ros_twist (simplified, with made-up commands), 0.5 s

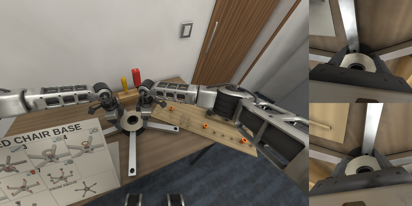R 456 57 56, -1 12 -99, -99 -12 0, 81. L 439 184 56, 1 -11 -99, 99 13 0, 81. Base. Head 0 46. Camera 121 0 527, 69 0 -72, 0 -100 0

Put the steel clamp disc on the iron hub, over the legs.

right_twist: {linear: {x: 0.001, y: -0.007, z: -0.016}, angular: {x: 0.00, y: 0.00, z: 0.00}}
right_gripper: {position: 0.080}
left_twist: {linear: {x: 0.000, y: 0.007, z: -0.015}, angular: {x: 0.00, y: 0.00, z: 0.00}}
left_gripper: {position: 0.080}
cmd_vel: {linear: {x: 0.000, y: 0.000}, angular: {z: 0.000}}
head: {pan: 0.00, tilt: 0.00}
